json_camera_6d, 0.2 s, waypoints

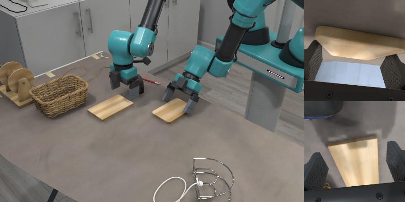R -102 -41 1253, 0 83 55, 70 39 -59, 94. L 91 12 1225, -46 88 3, 70 39 -60, 94. Camera 709, 0 -83 -55
{"right": {"position": [-0.102, -0.041, 1.253], "rotation": [0.710, -0.392, 0.585, 0.704, 0.390, -0.593], "gripper": 0.094}, "left": {"position": [0.091, 0.012, 1.225], "rotation": [0.541, 0.253, 0.802, 0.701, 0.391, -0.596], "gripper": 0.094}}

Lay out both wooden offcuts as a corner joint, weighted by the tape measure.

{"right": {"position": [-0.105, -0.038, 1.253], "rotation": [0.710, -0.390, 0.586, 0.704, 0.390, -0.594], "gripper": 0.094}, "left": {"position": [0.091, 0.012, 1.225], "rotation": [0.541, 0.252, 0.802, 0.701, 0.391, -0.596], "gripper": 0.076}}
